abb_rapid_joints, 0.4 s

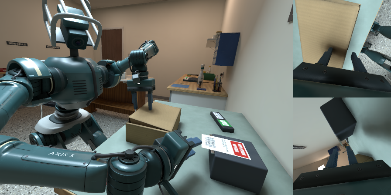R joints 76 44 -82 69 -17 40 19, 647 -134 932, 41 90 -16, -31 -3 -95, 28. L joints 124 18 -108 104 -67 76 -7, 411 23 951, 12 0 -99, -99 -7 -12, 59. Torso joints 274. Base. Camera 662 -469 1153, -41 87 -28, 90 44 4
T_ROB_R: MoveAbsJ [76.0,43.6,-81.6,68.9,-17.4,40.3,19.0], vmax, fine, tool0;
T_ROB_R: g_MoveTo 28.1;
T_ROB_L: MoveAbsJ [123.9,17.9,-107.9,103.6,-66.7,76.4,-6.9], vmax, fine, tool0;
T_ROB_L: g_MoveTo 59.3;
Set_torso [273.9];
Set_base [0.0,0.0,0.0];

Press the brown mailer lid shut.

T_ROB_R: MoveAbsJ [75.9,43.5,-81.6,68.7,-17.3,40.4,19.0], vmax, fine, tool0;
T_ROB_L: MoveAbsJ [120.5,17.5,-108.5,101.4,-64.9,76.8,-9.2], vmax, fine, tool0;
T_ROB_L: g_MoveTo 59.1;
